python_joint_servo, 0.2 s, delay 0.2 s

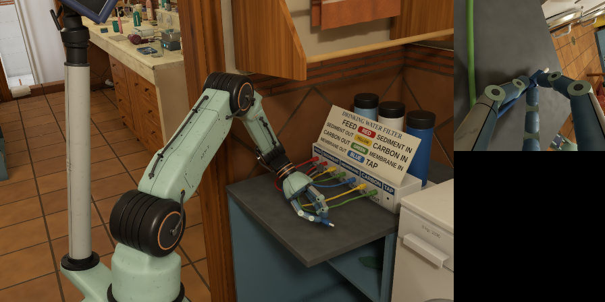R joints -16 44 88 124 -68 26, 510 -37 746, 0 -76 -65, -90 -29 33, 10, tips 0 -9 150, 17 10 146, -6 9 145. Torso joints 137. Base. Camera -432 -716 1487, 60 69 -41, 73 -68 -7
arm.servo_j([-0.272, 0.771, 1.535, 2.167, -1.189, 0.462])
arm.gripper.move(0.010)
arm.move_thumb(0.000, -0.009, 0.150)
arm.move_index(0.017, 0.010, 0.146)
arm.move_middle(-0.006, 0.009, 0.145)
torso.move(0.137)
base.move(0.000, 0.000, 0.000)

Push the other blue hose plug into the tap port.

arm.gripper.move(0.004)
arm.move_thumb(0.000, -0.002, 0.148)
arm.move_middle(-0.009, -0.003, 0.147)
